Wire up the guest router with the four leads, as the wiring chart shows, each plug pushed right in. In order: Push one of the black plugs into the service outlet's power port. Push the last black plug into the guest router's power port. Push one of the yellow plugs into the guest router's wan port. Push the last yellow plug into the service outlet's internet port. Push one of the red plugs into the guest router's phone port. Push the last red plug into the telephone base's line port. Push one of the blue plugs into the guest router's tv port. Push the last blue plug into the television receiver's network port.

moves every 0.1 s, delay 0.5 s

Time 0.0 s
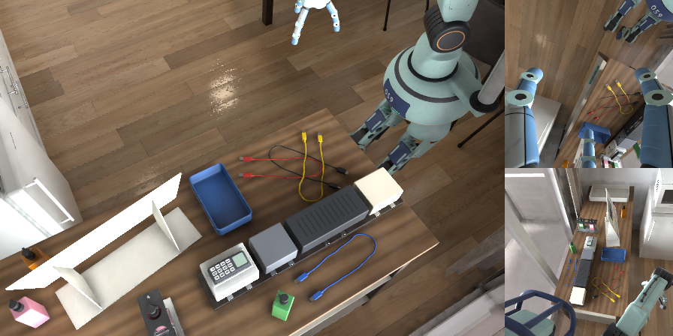C558 R546712514500600499539500408142t500418647i571541647m429541647e630628514

hold
B500499501
B500497504
B501494508
B502490512
B502487516
B502484520
B503481523
B503478527
B504476530
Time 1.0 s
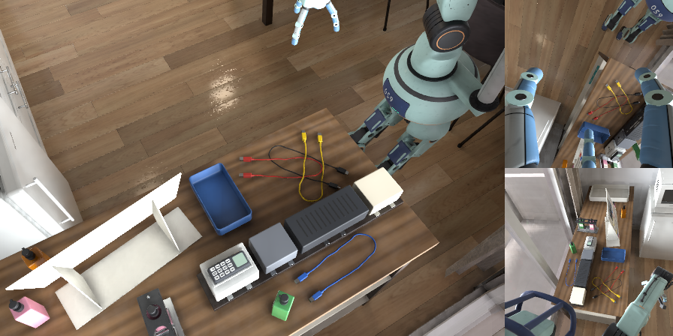C558 R545712514500600500540500408142t500418647i571541647m429541647e629628515

B505473533
B505471536
B505469539
B505467541
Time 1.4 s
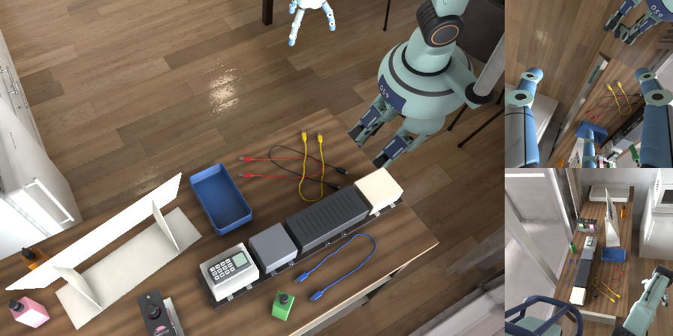C558 R542712514500600500545500411142t500418647i571541647m429541647e626628519

B506465543
B506465544
B506464546
B507463547
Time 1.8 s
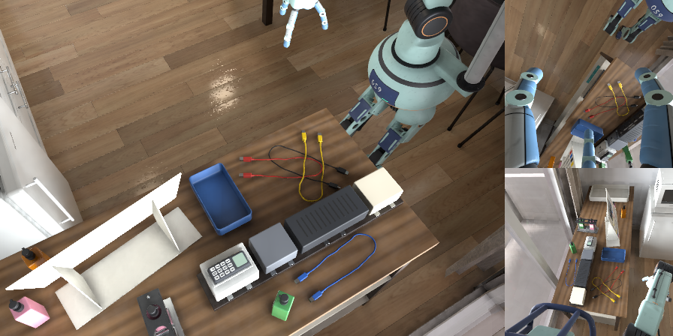C558 R535712513500600500555500417142t500418647i571541647m429541647e617628529

B507462547
B507461548
B507462548
B507461549
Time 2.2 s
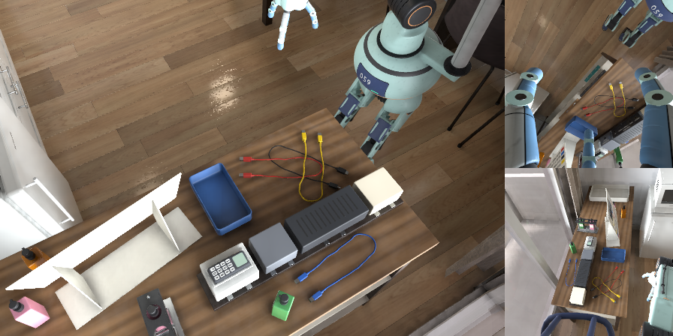C558 R529712511500600499565500424142t500418647i571541647m429541647e609628536

B506462547
B506464545
B506465544
B506465543
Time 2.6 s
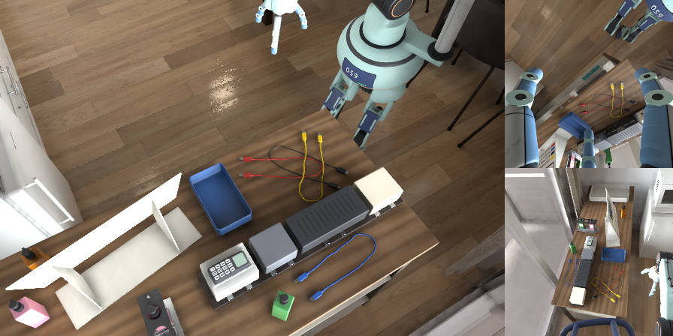C558 R521712508500600499575500434142t500418647i571541647m429541647e597628544

B506468541
B505469539
B505471536
B504473534
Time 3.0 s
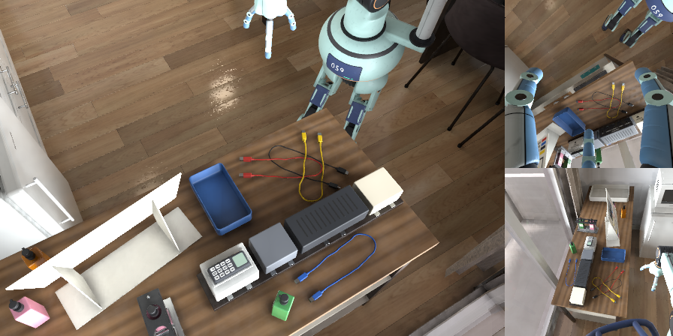C558 R514712504500600499584500445142t500418647i571541647m429541647e584628550

B504475531
B503478527
B503481524
B503484520
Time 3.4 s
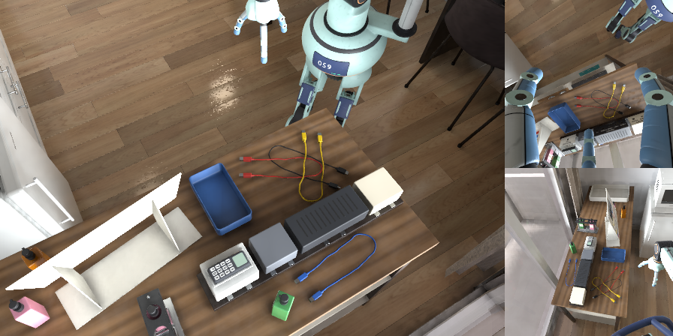C558 R508712498500600499591500458142t500418647i571541647m429541647e569628554

B502487516
B501490512
B501493509
hold
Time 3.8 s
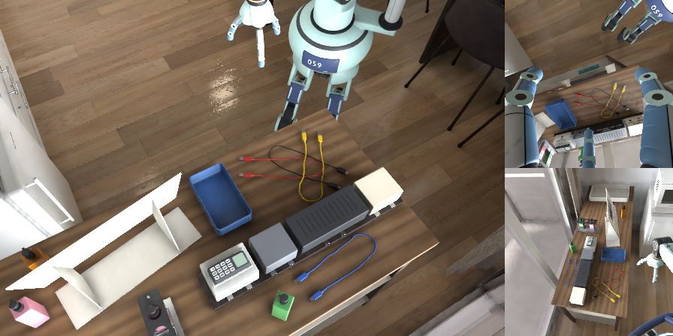C558 R504712494500600499594500466142t500418647i571541647m429541647e561628556

hold
hold
hold
hold
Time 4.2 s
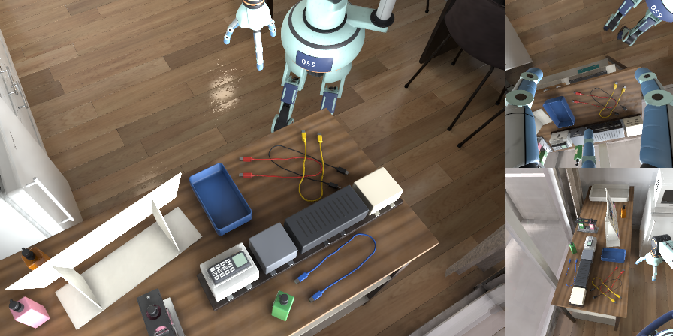C558 R502712492500600499596500471142t500418647i571541647m429541647e557628556

hold
hold
hold
R490500494498501499500
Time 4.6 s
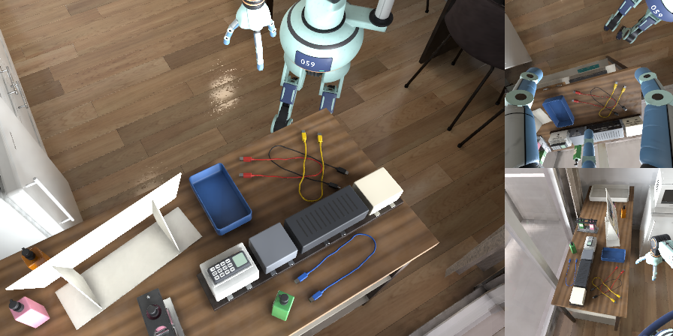C558 R503712492500600499596500471142t500418647i571541647m429541647e557628556

R479499487495502497500
R467499479491504495500
R459499474489505495500
R455499472488505495500
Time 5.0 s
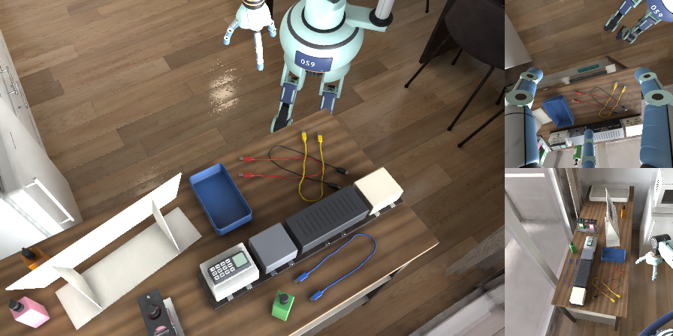C558 R502712492500600499596500471142t500418647i571541647m429541647e557628556

R455498472488505494500
R454498472488506494500
R455499472488506494500
R455499471487505495500
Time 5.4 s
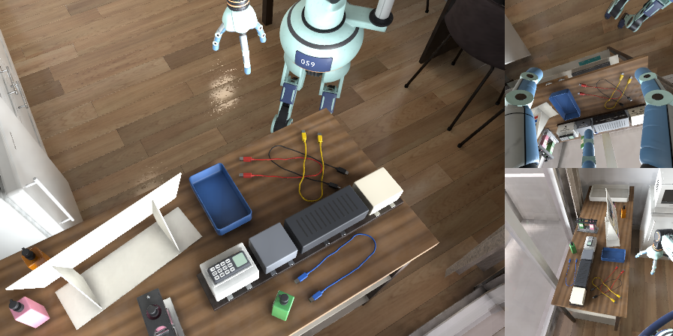C558 R489711483506599488594490467142t500418647i571541647m429541647e547632549

R456499471487505495500
R456499471487506494500
R456499471488506494500
R459499474489505495500
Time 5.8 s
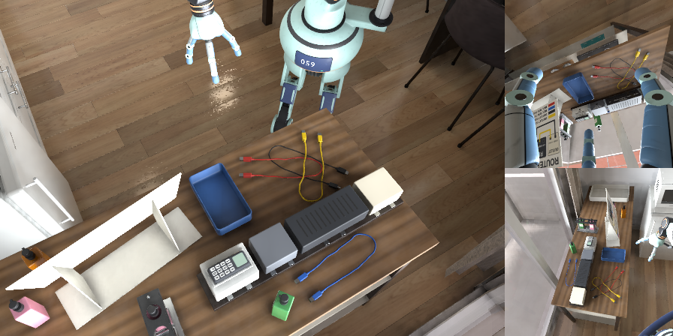C558 R472710472513595472590477463142t500418647i571541647m429541647e534638543

R466499478490504496500
R475499484492503497500
R484500489494503498500
R492500493
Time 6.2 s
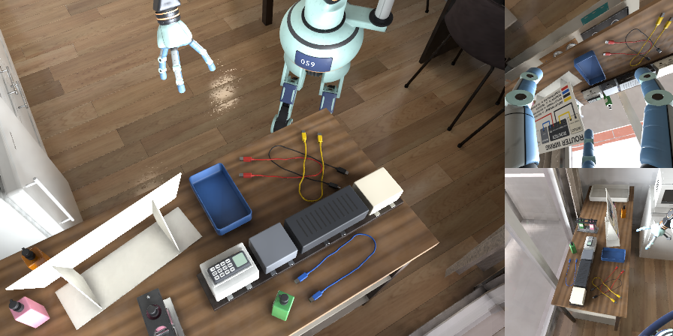C558 R452709459518587455584462461142t500418647i571541647m429541647e516653536

R497500497
hold
hold
R509504498502505495500t500505500i495497500m505497500
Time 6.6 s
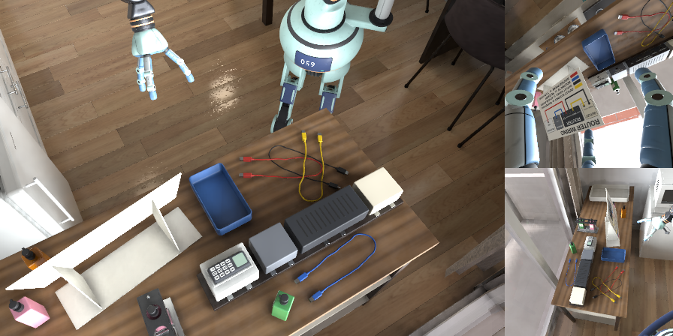C558 R439708450520580443579453462142t500418647i571541647m429541647e498677531

R521511496504510490500t500512500i490494500m510494500
R535517495507516486500t500511500i490494500m510494500
R544521495510521482500t500509499i491495499m509495499
R547523495511523480500t500506500i491495500m509495500
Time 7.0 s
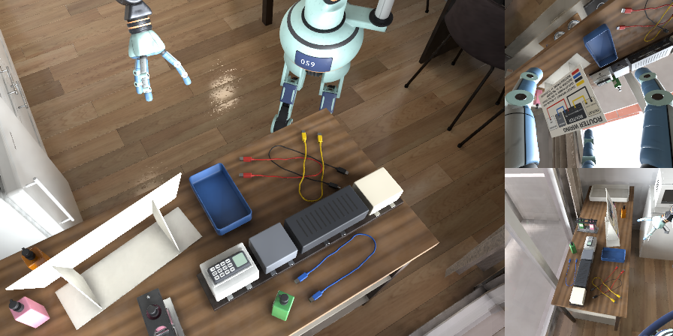C558 R438708449520579442579452462142t500418647i571541647m429541647e497680530

R547524495511523479500t500505500i490495500m510495500
R547524495512523480500t500506500i490494500m510494500
R547523495513523481500t500507500i490494500m510494500
R547524494513523481500t500508500i490494500m510494500
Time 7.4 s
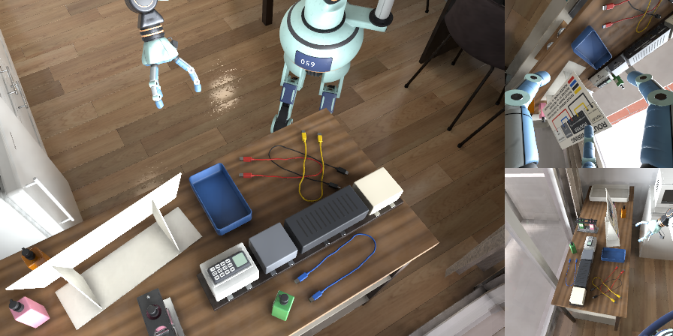C558 R449714447523579444561443445124t500430647i560535647m440535647e505668531

R546524494513523481500t500508500i490494500m510494500
R546524494514523481500t500508500i490494500m510494500
R546523494514523481500t500509500i490494500m510494500
R546523494514523482500t500509500i489494500m511494500
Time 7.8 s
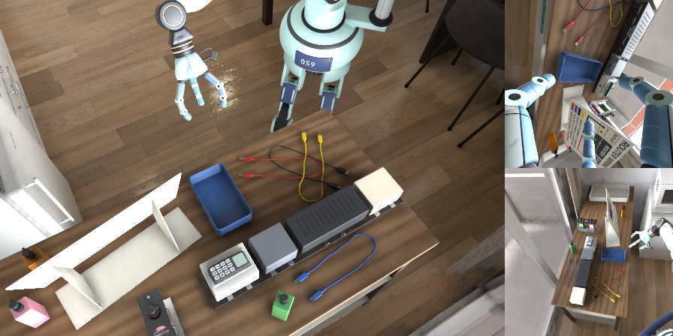C558 R470725445529580448518442420101t500437647i549528647m451528647e517656530

R546523494514523483500t500511500i490495500m510495500
R546523494515523483500t500512500i495497500m505497500
R547524495515523482500t500512500i497498500m503498500
R546523494515523483500t500502499i498498499m502499499
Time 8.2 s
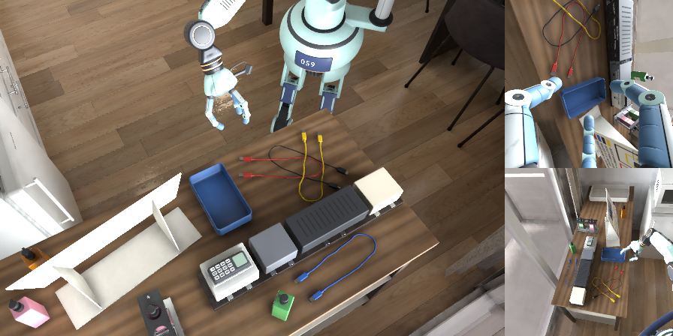C558 R491735442535581453473461412076t500448647i537521647m463521647e525651528

R546524494517523484500t500506498i489494496m511494496
R546524494517523484500t500505500i499500500m501500500
R547524494517523484500t500503501i502501501m498501501
R547523494517523485500t500502501
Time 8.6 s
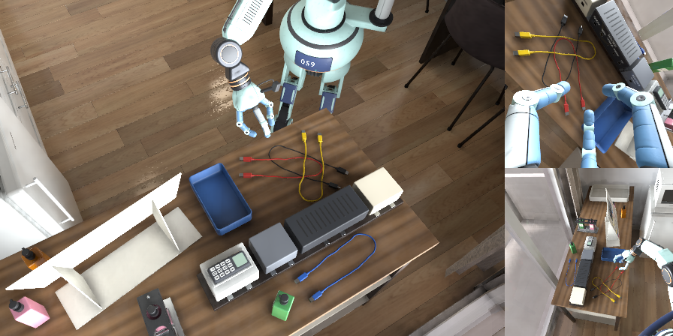C558 R514747439542580458433496426050t500463647i527516647m473516647e533651524

R546523494518523485500
R547524495519523485500
R545524494519523487500t500501500
R544523494519523487500
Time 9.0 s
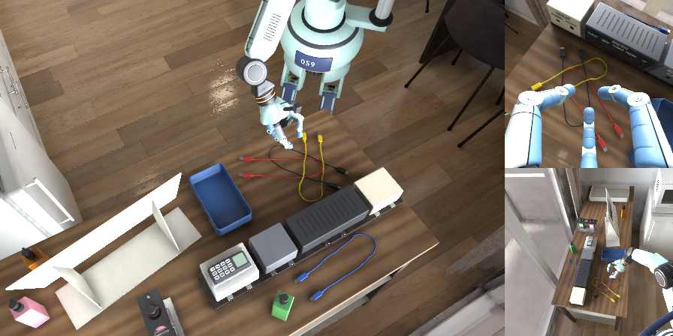C558 R532756437547580462416527453039t500468646i522513645m478513645e537652519

R542523495518521487500
R534524496513516490500
R525523496508511494500
R515520497504505497500
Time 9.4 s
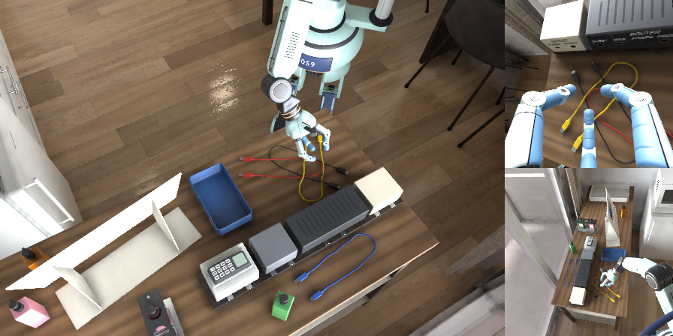C558 R555768434553579468417556500044t500470647i526514647m474515647e544657511

R507517497
R502510498
R501504500
hold
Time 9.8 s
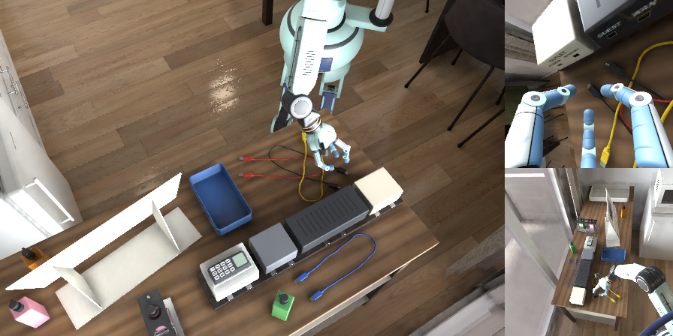C558 R570778432557577471430564531043t500470647i526515647m474515647e548662505

R500501500
hold
R500500500
Rt500504500i497498500m503498500
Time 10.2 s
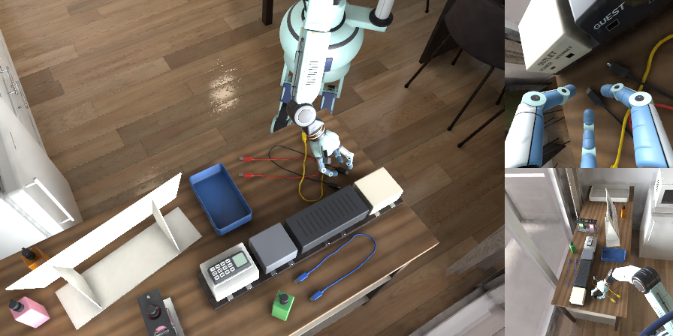C558 R573784431558576471432565534043t500470647i526515647m474515647e549667501

R500501502500501500500t500503499i496498499m504497499
R501503503501502500500t500504500i496498500m504498500
R501505503t500504500i496498500m504498500
R501505502500501500500
R500505501t500502499i497498499m503498499
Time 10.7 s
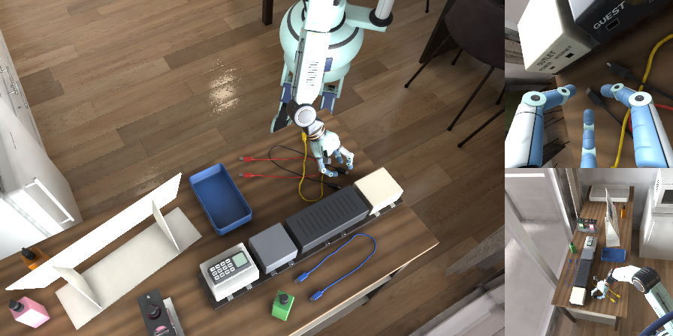C558 R573784431558576471432565534043t500470647i526515647m474515647e549668501

R500505501t500505498i492496497m508496497
R500505500t500501499i498499499m502499499
R500503500t500504499i495497498m504497498
R500502500t500506498i493496497m507496497
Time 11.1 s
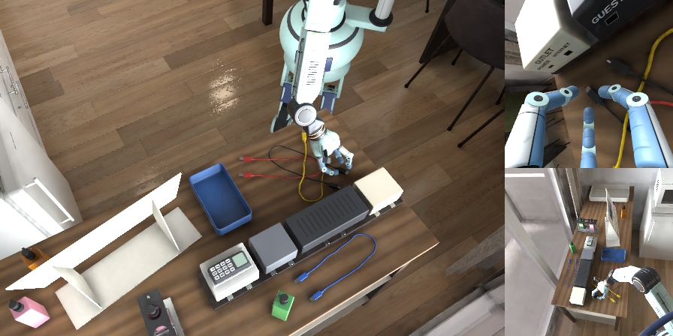C558 R573785432557577470432564536034t500475646i522512646m478513646e549668501

R500502500t500507498i492495497m508495497
R500502500t500496502i506503503m495503503
R500502500i508506504m492505504
R500502500m492506504
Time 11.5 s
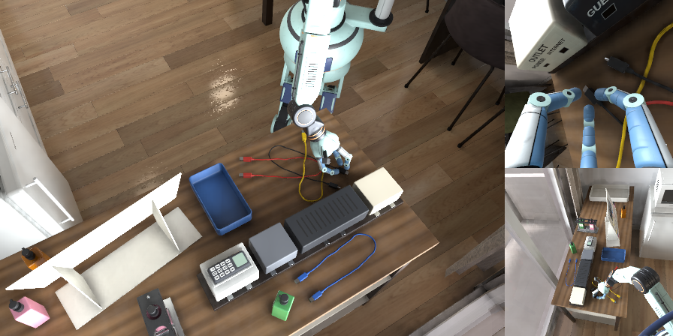C558 R573787432557576470432564536023t500479645i516509645m484509645e549669500

R500502500i503502501m497503501
R500502500m500501500
R500502500
R500503500
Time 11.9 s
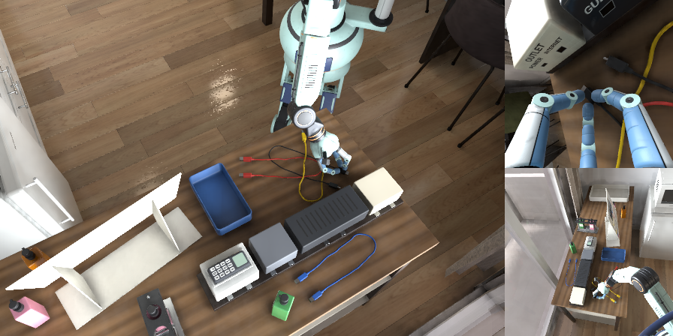C558 R573788432557576470432564536019t500481645i515508645m485508645e549670500

hold
R500500500
Ri500502500
hold
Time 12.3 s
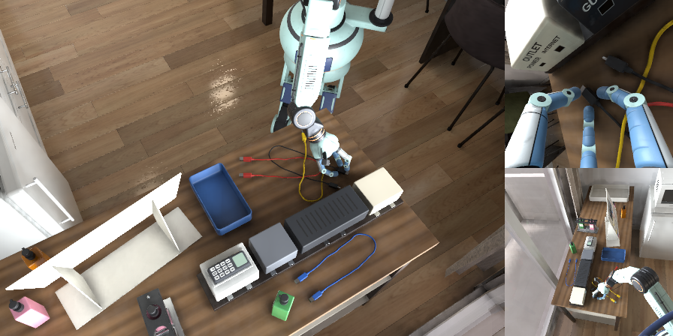C558 R573789432557576470432564536029t500478646i519511647m480511647e549670500

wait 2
Ri500501501m500502500
Rt500501500m501501500
R501501499t500504500i496498500m504498500
Rt500504500i496498500
Rt500504500i496498500m504498500
Rt500502499i498499499m502499499
Rt500505498i494497497m506496497
Rt500507497i490494495m510494495
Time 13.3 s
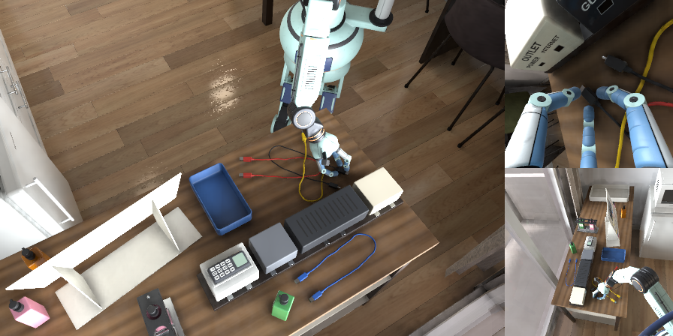C558 R573789432557576470432564536028t500478646i519511646m481511646e549670500

Rt500507497i489494495m511494495
hold
hold
hold
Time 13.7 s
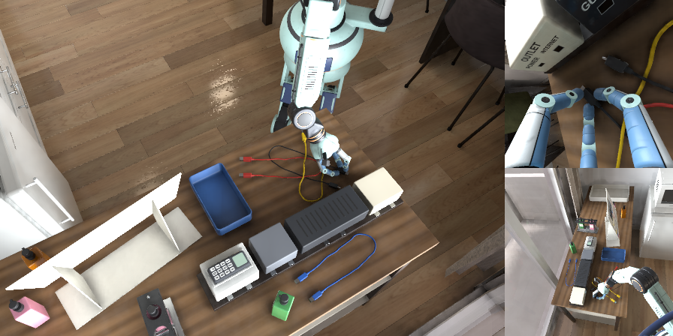C558 R573789432557577470432564536019t500483646i515508646m485509646e549670499

hold
R500501500
hold
hold
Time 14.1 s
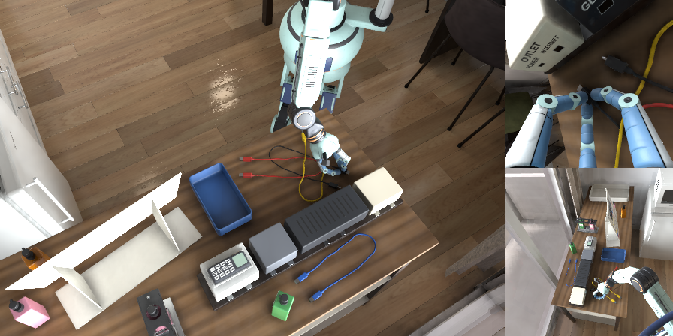C558 R573789432557576470432564536010t500490643i514504645m486504645e549670499

hold
hold
hold
R501489501
R504478502500502500500
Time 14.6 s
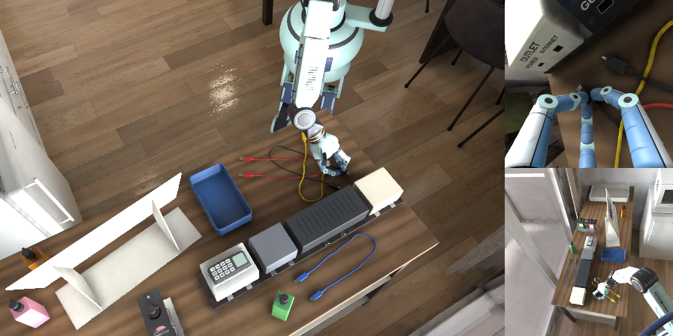C558 R573790432557576470432564536010t500490643i514504645m486504645e549671499

R511477505500512500500
R518484508500522499500
R522490510499527499500
R522494509499528500500
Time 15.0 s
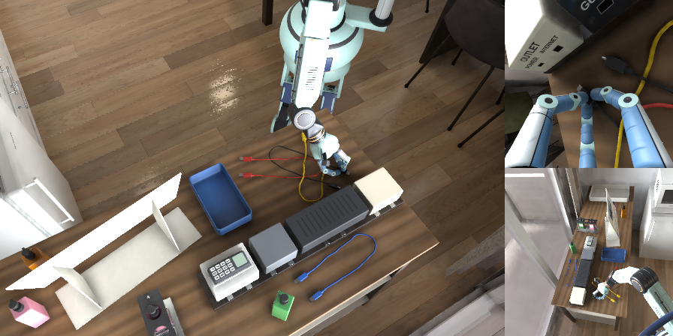C558 R573789432557577470432564536010t500490643i514504645m486504645e549671499

R521496507500525500500
R520497503500519500500
R516500495500511500500
R512502489500505500500
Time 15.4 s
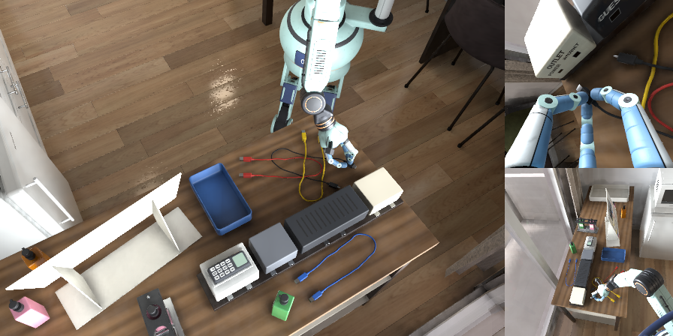C558 R579781434550576457443565550009t500490643i514504645m486504645e554661505

R506502490
R502501495
R501500498500500500500
hold
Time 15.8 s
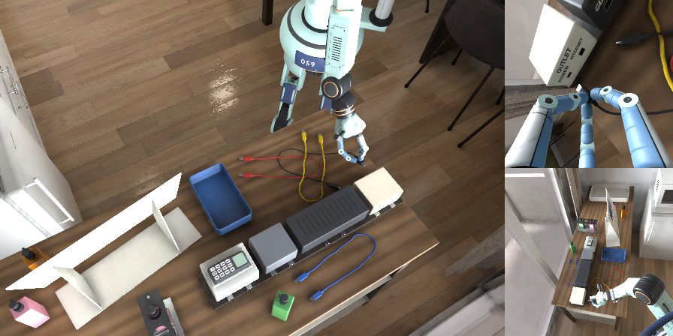C558 R587779436533575443462566565009t500490643i514504645m486504645e564654510

hold
hold
hold
hold
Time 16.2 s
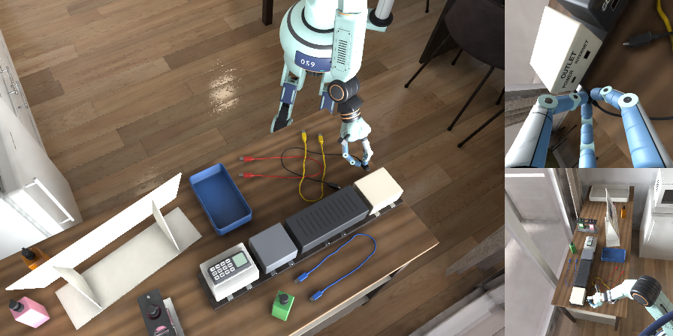C558 R590780433532575443464566566009t500490643i514504645m486504645e566655508

R500500498500501501500
R501499496
R502499495501501501500
R502500494501502501500
R502500494500502501500
R502500495
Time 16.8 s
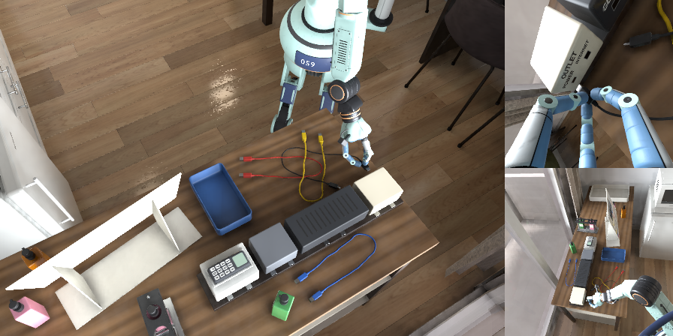C558 R590780432532575443464566566009t500490643i514504645m486504645e567655508

R502500496
R502501497
R503502498
R503502499
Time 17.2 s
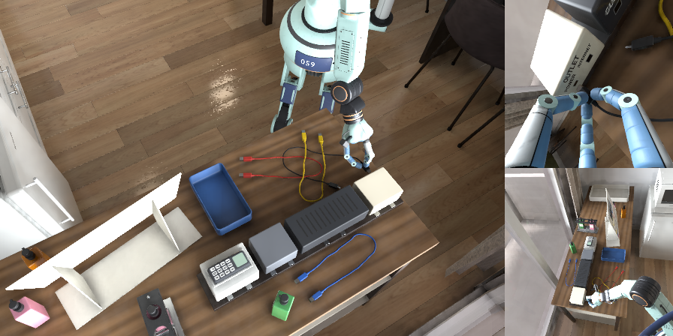C558 R590780430529576443464564568009t500490643i514504645m486504645e568656508

R503502498
R502500497
R501499497
R500498497
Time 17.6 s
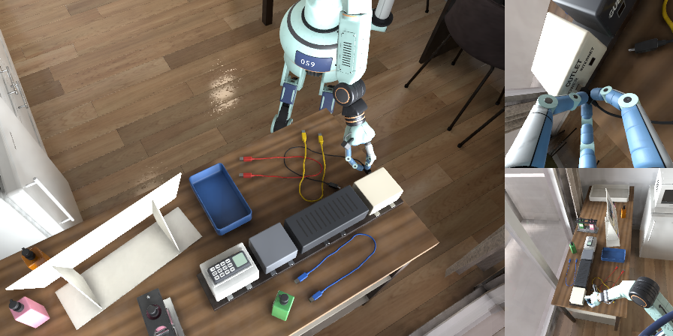C558 R591780429529576442464564568009t500490643i514504645m486504645e569656507

hold
R500500500
hold
hold
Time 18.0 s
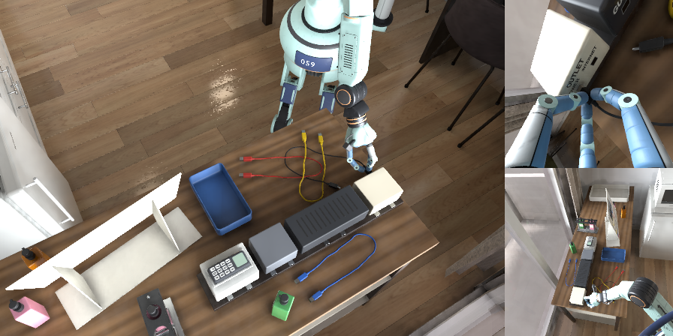C558 R592781428529577442464564568009t500490642i514504645m486504645e569657506

hold
hold
hold
hold
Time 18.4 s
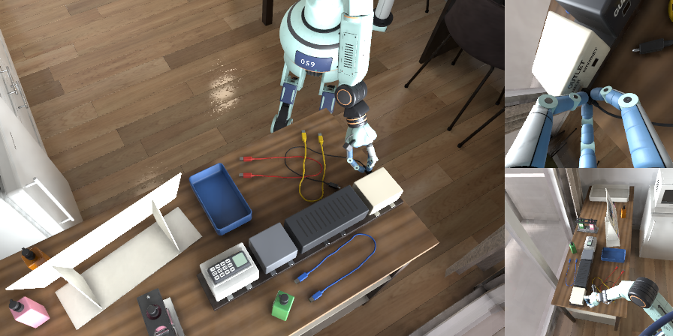C558 R592780427529577442464564568009t500490642i514504645m487505645e569657507

R501500498
R501500497
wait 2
Rt500501500i489497495m511496495
Rt500506497i483494490m517493490
R500500499500500500500t500506497i482494490
R501501498
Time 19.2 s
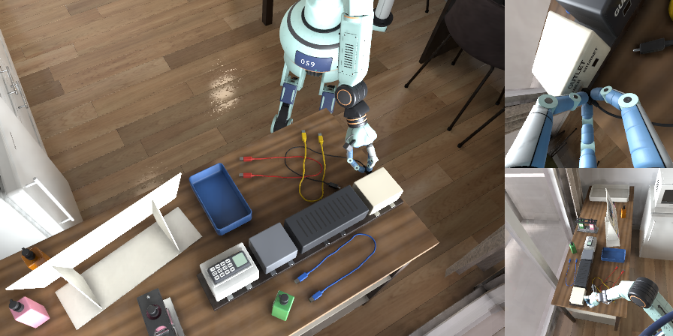C558 R592780427529577442464564568009t500490642i514504645m487505645e569657507

R502501497m517494490
R502501496
R502502495t500502499i482494490
R503502495
R503502494
